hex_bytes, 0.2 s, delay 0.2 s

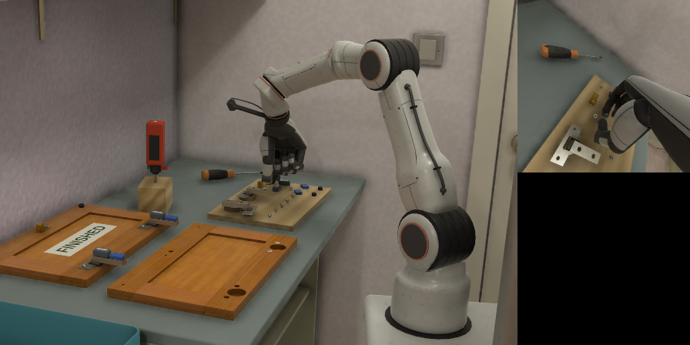R 51 556 1904, -7 98 -19, 33 21 92, 4, tips 24 48 155, 26 86 156, 9 61 105, -14 58 93, -30 56 84. Camera 1391, 1 26 96, 100 -3 0

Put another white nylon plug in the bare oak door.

8027F8801800800800F72800800800800800800800800800800800800800800800
